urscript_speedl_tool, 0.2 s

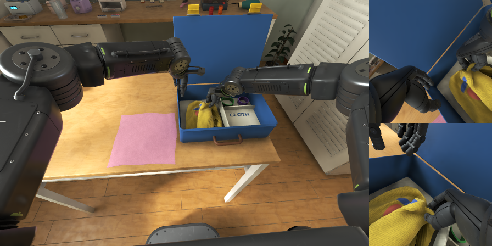R 116 495 491, -15 98 -14, -21 11 97, 2, tips 15 36 102, 17 51 105, 4 50 105, -11 46 102, -23 48 92. L -5 411 489, -1 99 -13, -11 -13 -99, 33, tips 13 -16 104, 18 -62 105, 3 -62 105, -11 -63 102, -23 -64 92. Base. Camera 540, 0 79 62, 100 0 0

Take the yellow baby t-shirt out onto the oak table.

speedl(in_tool([-0.011, 0.009, -0.021, 0.06, 0.21, -0.35]), a=5) # right
rq_move(255) # right
set_thumb([0.000, 0.000, 0.000]) # right
set_index([0.000, -0.006, 0.001]) # right
set_middle([0.000, 0.000, 0.000]) # right
set_ring([0.000, 0.000, 0.000]) # right
set_little([0.000, -0.005, 0.000]) # right
speedl(in_tool([0.041, -0.014, 0.008, -0.04, 0.01, -0.10]), a=5) # left
rq_move(151) # left
set_thumb([0.000, 0.000, 0.000]) # left
set_index([0.000, 0.000, 0.000]) # left
set_middle([0.000, 0.000, 0.000]) # left
set_ring([0.000, 0.000, 0.000]) # left
set_little([0.000, 0.000, 0.000]) # left
set_base([0.000, 0.000, 0.00])
